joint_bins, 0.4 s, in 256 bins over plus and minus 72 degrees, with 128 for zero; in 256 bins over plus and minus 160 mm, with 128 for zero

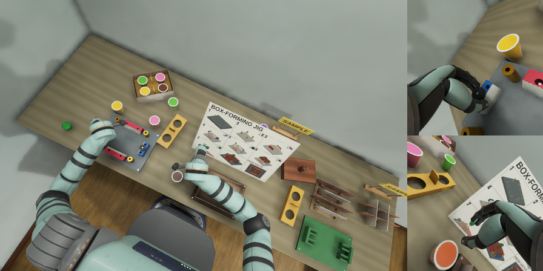R joints 50 10 -59 101 50 -118 107, 425 67 115, -1 0 -100, 99 12 -1, 36, tips 12 15 105, 18 64 105, 4 64 105. L joints -3 38 7 113 44 -122 119, 346 500 63, 0 0 -100, -23 -97 0, 31, tips 13 -17 105, 18 -61 106, 4 -61 105. Torso joints 290. Base. Camera 232 49 964, 32 4 -95, 44 -89 11

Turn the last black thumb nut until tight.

128 128 128 128 128 128 128 114 128 128 128 128 128 128 128 128 128 121 128 132 134 129 129 127 99 128 128 128 128 128 128 128 128 128 128 128 128 128
